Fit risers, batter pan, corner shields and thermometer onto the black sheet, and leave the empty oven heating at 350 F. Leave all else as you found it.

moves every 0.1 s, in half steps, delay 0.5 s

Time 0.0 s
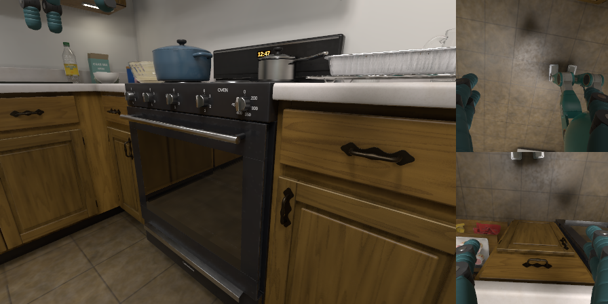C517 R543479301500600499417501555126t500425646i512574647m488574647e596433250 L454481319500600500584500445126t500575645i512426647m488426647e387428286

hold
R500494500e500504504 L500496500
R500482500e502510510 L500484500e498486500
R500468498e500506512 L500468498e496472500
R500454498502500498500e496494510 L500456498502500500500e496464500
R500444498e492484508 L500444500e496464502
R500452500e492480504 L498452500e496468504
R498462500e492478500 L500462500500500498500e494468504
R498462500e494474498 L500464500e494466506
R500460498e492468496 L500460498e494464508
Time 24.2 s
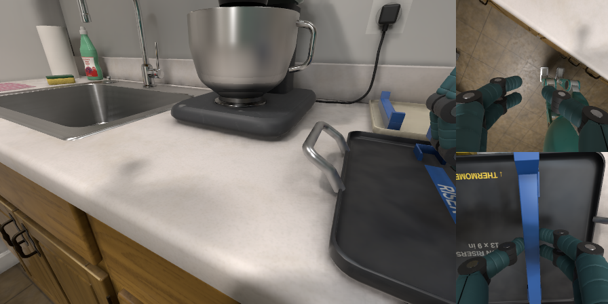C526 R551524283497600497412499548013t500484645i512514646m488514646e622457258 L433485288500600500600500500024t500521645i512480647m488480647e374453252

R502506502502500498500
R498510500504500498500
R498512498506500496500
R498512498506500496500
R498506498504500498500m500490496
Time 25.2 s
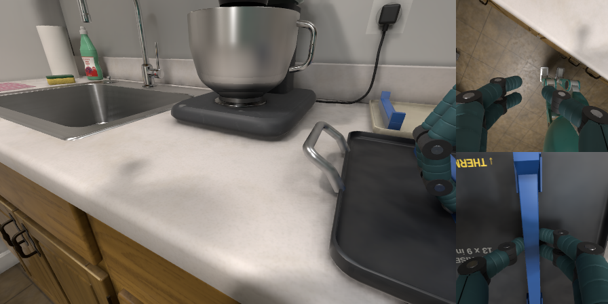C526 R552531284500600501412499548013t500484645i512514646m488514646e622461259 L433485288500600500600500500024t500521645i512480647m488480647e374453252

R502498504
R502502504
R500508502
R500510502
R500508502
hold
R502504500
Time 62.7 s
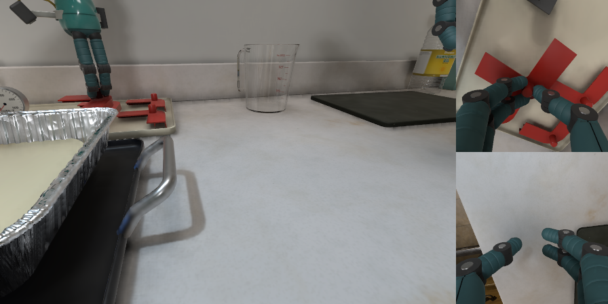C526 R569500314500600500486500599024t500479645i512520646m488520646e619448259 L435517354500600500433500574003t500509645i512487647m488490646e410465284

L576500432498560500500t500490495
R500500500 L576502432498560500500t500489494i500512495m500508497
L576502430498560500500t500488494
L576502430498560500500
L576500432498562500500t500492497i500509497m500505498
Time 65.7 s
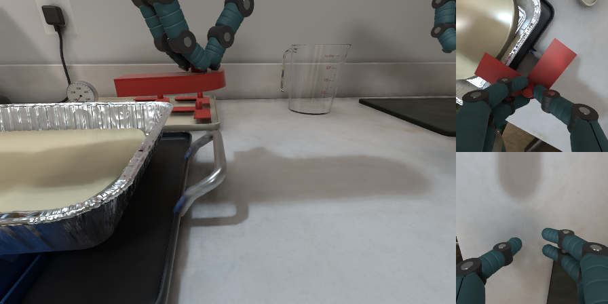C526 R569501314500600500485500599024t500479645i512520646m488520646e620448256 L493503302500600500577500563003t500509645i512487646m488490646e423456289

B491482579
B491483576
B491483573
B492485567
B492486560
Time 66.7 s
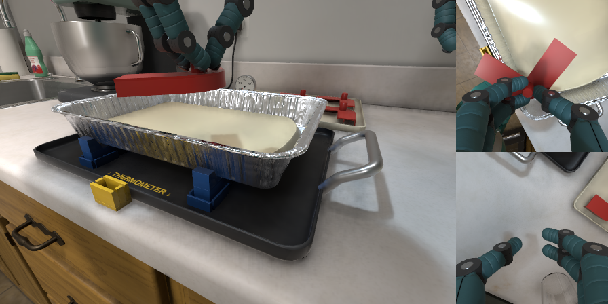C526 R569500314500600500485500599024t500479645i512520646m488520646e619448257 L493503302500600500577500563003t500509645i512487646m488490646e423456289

hold
hold
Lt500493497i500510496m500504499
hold
hold
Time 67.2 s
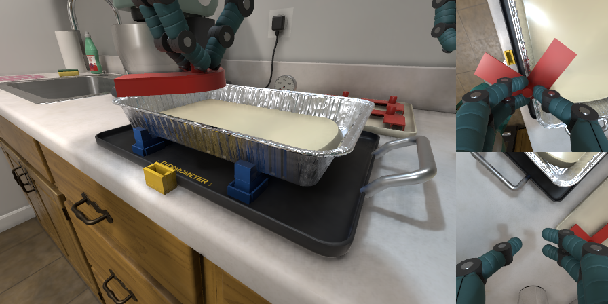C526 R569501314500600500485500599024t500479645i512520646m488520646e619448258 L493503302500600500577500563003t500509645i512487646m488490646e422456287

hold
R506504524
R512506550
R516510570
R518512584
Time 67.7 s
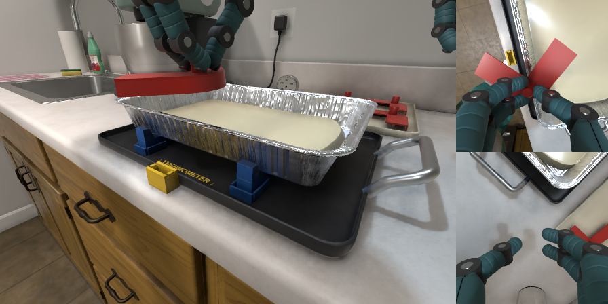C526 R569501314500600500485500599024t500479645i512520646m488520646e619448259 L493503302500600500577500563003t500509645i512487646m488490646e422456287

R520514590
R520512588500498500500
R522512588
R520512584
R516510570
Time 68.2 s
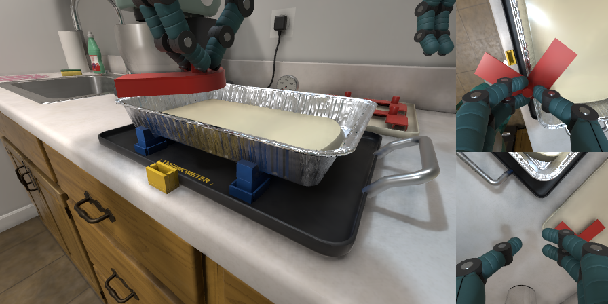C526 R572502326500600500485500599024t500479645i512520646m488520646e615450263 L493503302500600500577500563003t500509645i512487646m488490646e422456287

R510508552
R506504528
hold
hold
hold
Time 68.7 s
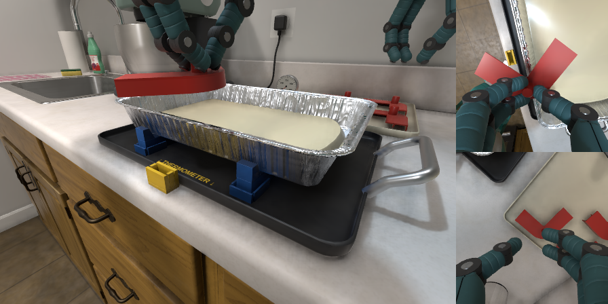C526 R577505349500600499484501599024t500479645i512520646m488520646e600455277 L493503302500600500577500563003t500509645i512487646m488490646e422456287

R510522500e510502496
R520546500e516514494
R526564498
R522570500
R512568500
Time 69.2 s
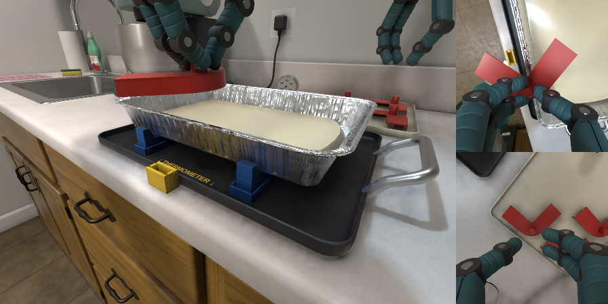C526 R578506354500600500484500599024t500479645i512520646m488520646e593456281 L493503302500600500577500563003t500509645i512487646m488490646e422456287

R504556500
R500542500
R500532500
R500518500
hold
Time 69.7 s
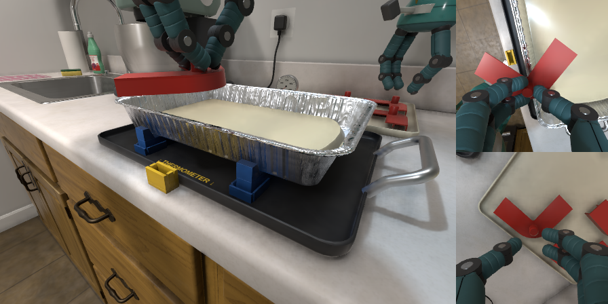C526 R583520354500600500484500599024t500479645i512520646m488520646e596461280 L493502302500600500577500563003t500509645i512487646m488490646e422456287

hold
hold
R498500502t500504500i500496500m500496500 L524500478500518500500
L552500456500538502500
Rt500504500m500496500 L574500438502554504500
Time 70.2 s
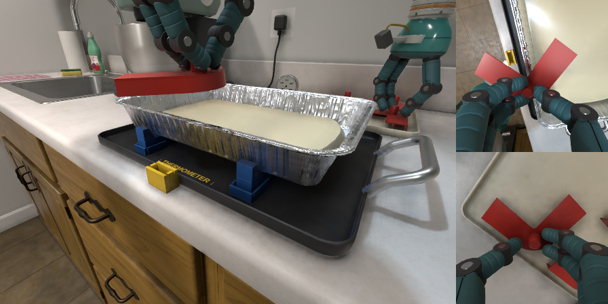C526 R584529354500600500484500599024t500479645i512520646m488520646e597467280 L493502302500600500577500563003t500509645i512487646m488490646e422456287

Rt500504500i500496500m500496500 L582500430502562504500
Rt500504500i500496500m500496500 L586500426500564502500
Rt500504500i500496500m500496500 L584500428500562502500
Rt500504500i500496500m500496500 L570500440500552502500
Rt500504500i500496500m500496500 L554500454502540502500
Rt500499500i500496500m500496500 L528500476500522500500
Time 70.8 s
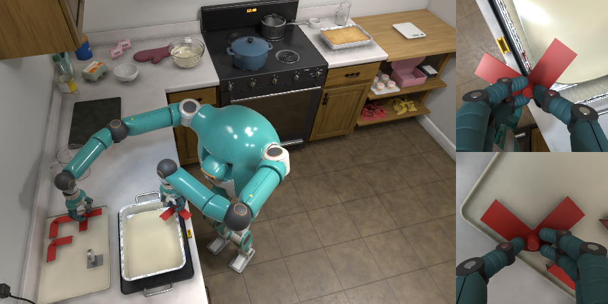C548 R346813432500600500451500413017t500483645i512517646m488517646e382750498 L446786428500600498403501523003t500509645i512487646m488490646e506739388

R500496500t500501500i500499500m500499500 L499500511
R502470499t500506498i500497499m500497499 Li500511495
R502438499t500512495i500494497m500494497
R501410502t500513494i500491496m500492496
R507400502m500492496e507448499
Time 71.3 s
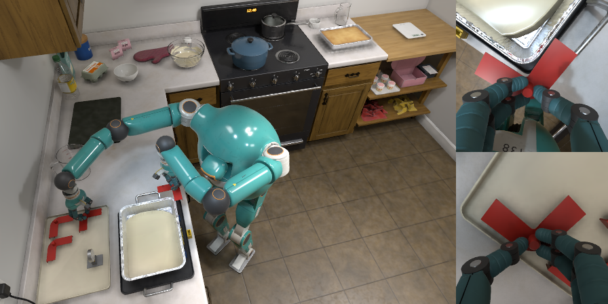C548 R346813433500600500451500413007t500488645i512512646m488512646e382750498 L441786454500600496427503568003t500509645i512487646m488490646e490738401

R532410505t500511495i500490496m500491496e501448517
R562432509500502500500
R585462513m500492497
R599488515500502500500 Lt500492497i500511495m500505498
R605500516
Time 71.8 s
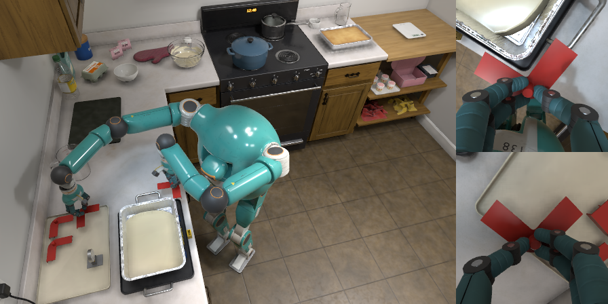C548 R346801433500600500451500413004t500490645i512511646m488510646e382745498 L441786456500600497429502570003t500509645i512488646m488491646e489738402

R602502515 Lt500491497
R588500514500502497500e498488520 Lt500491496
R566502511 Lt500490496i500511495m500505498
R535500505
hold
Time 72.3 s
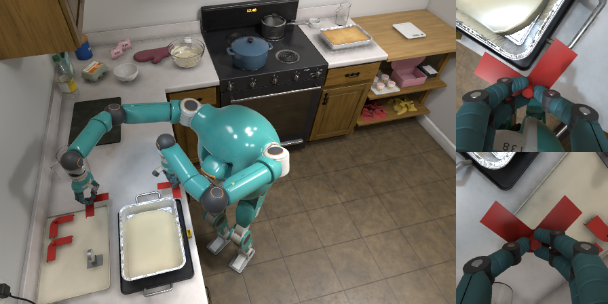C548 R363786435499600500450499414003t500490644i512511646m488509646e380736508 L441786456500600497429502570003t500509645i512488646m488491646e489738402

R502500499
hold
hold
B501500504
B501500507
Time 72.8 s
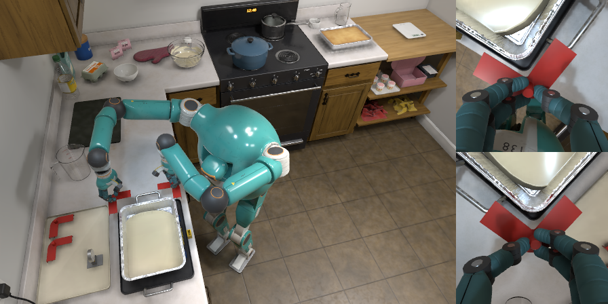C548 R383786439499600500448500414003t500490644i512510646m488509646e379734513 L441786456500600497429502570003t500509646i512488646m488491646e489738402

B501501506
hold
hold
hold
L498500501
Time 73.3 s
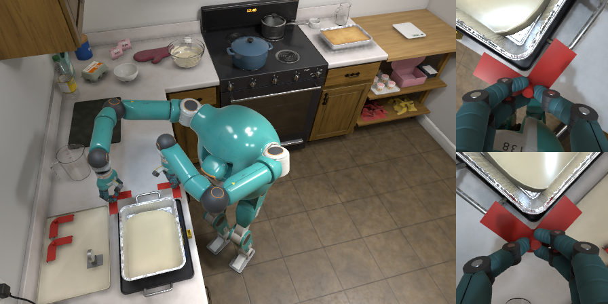C548 R384786438500600500449500414003t500490644i512510646m488509646e379734512 L441786455500600497428502570003t500509646i512488646m488491646e489738402

hold
hold
R519520492490502497500 L493518475501500502500
R534540488482506494500 L484536454504500502500
R530550489485506494500 L485544455504500502500
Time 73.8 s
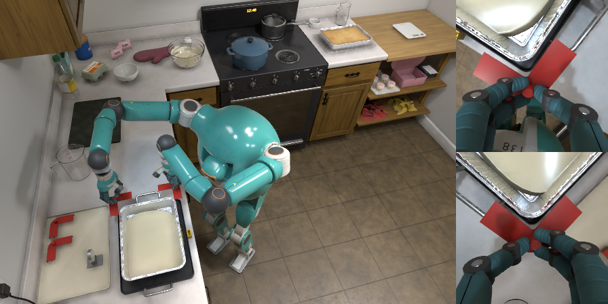C548 R384786436500600500450500414003t500490644i512510646m488509646e379734510 L442786454500600497428502569003t500509646i512488646m488491646e490738401

R515542493490504497500 L489540470504500502500
R510526497 L495528484
R508512497499500498500 L495514491
R506506495 L495506494
R505508496i500489495 L496508495
